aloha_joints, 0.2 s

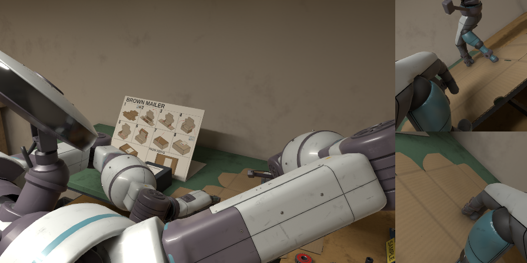R joints -19 137 40 103 88 -26 32, 819 -191 860, 4 1 -100, 87 49 4, 119, tips 21 -14 152, 30 130 154, 6 130 155. L joints 116 23 -94 138 14 -108 97, 593 -90 871, 47 -5 -88, -88 9 -47, 33, tips 24 -21 138, 24 -95 139, 8 -54 93. Torso joints 281. Base. Camera -108 -528 1470, 77 53 -34, 58 -82 3
[2.030, 0.406, -1.642, 2.405, 0.245, -1.879, 1.691, 0.28, 0.024, -0.021, 0.138, 0.024, -0.095, 0.139, 0.008, -0.054, 0.093, -0.336, 2.397, 0.691, 1.804, 1.539, -0.447, 0.565, 1.00, 0.021, -0.014, 0.152, 0.030, 0.130, 0.154, 0.006, 0.130, 0.155, 0.281, 0.000, 0.000, 0.000]

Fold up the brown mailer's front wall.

[2.013, 0.408, -1.675, 2.394, 0.190, -1.867, 1.697, 0.28, 0.023, -0.021, 0.137, 0.024, -0.095, 0.139, 0.008, -0.054, 0.093, -0.364, 2.408, 0.693, 1.782, 1.579, -0.452, 0.527, 1.00, 0.023, -0.010, 0.153, 0.030, 0.130, 0.154, 0.006, 0.135, 0.155, 0.280, 0.000, 0.000, 0.000]
